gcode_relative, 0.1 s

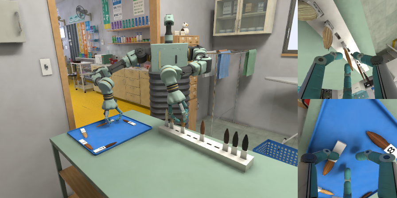R 448 -382 17, 7 8 -99, 65 76 10, 44, tips 0 -30 133, 26 15 133, -26 15 132. L 636 33 112, 20 28 -94, -70 71 7, 30, tips 0 24 147, 19 -11 147, -19 -11 146. Base. Camera 1498 -82 487, -95 -6 -29, -5 100 -3

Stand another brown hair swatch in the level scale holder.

T1 G91 G1 X-4.5 Y-4.7 Z-1.0 A-1.1 B1.2 C0.0 S44.5
T2 G91 G1 X-6.6 Y2.5 Z16.4 A-2.3 B1.7 C5.3 S34.6
T2 M100 (middle) -0.5 -1.1 0.9
